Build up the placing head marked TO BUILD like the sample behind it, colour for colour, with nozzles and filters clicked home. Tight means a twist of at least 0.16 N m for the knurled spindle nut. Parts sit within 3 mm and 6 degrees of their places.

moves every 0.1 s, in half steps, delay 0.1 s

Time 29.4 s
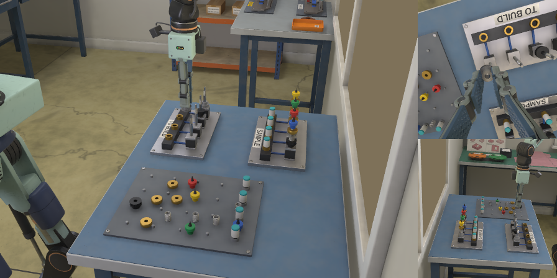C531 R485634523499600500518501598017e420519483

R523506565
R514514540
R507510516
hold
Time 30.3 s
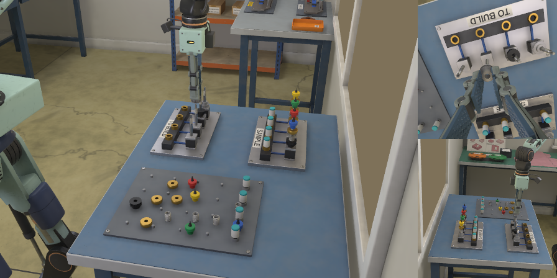C531 R490635536500600500518500598017e426525491

R500514500
R500516500
R500514500e508508494
R500518500
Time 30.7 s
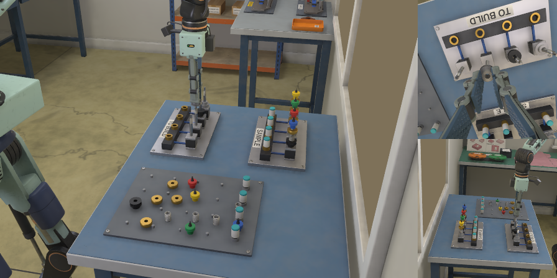C531 R490638536500600500518500598017e427525491

R500524500
R499534501
R500540500
R500542500
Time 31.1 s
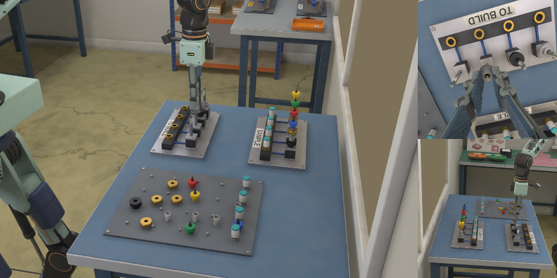C531 R489644536500600500518500598017e429528491

R500540500
R500532500
R500524500
R500518500
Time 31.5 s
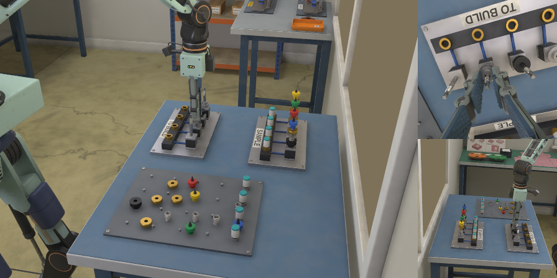C531 R490652536500600500518500598017e432532492

R500512500
R500506500
hold
hold
R500502500500500500520
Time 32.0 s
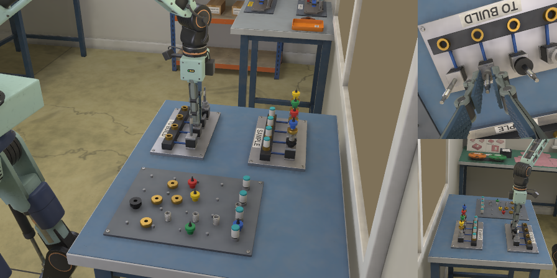C531 R490654536500600500518500598017e433533493

hold
hold
hold
hold
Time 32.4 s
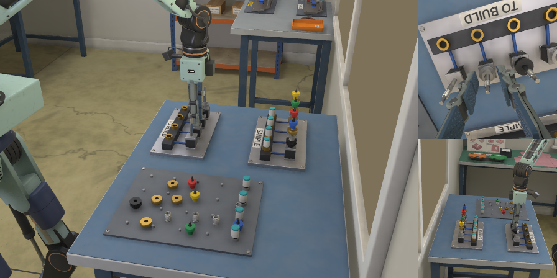C531 R490655536500600500518500598037e433533493

hold
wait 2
R500478500
R500454500
R497426494
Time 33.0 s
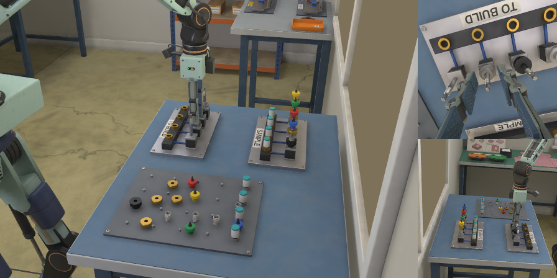C531 R490651536500600500518500598037e433532492

R494416483
R481436451e459458462
R466466418e454458447
R460490398
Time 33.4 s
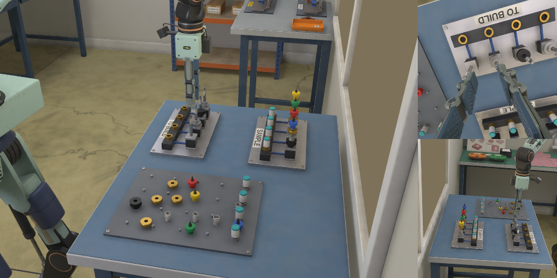C531 R487637528501600500518500598037e425523488

R460504398
R461514400
R461516400
R460520398
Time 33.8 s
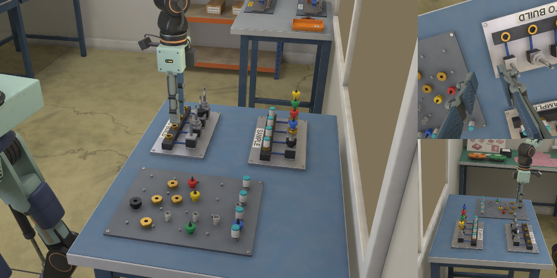C531 R477638506500600500518500598037e415516477

R461522400
R461526403e474494458
R461528403e476498456
R461530403e479502459
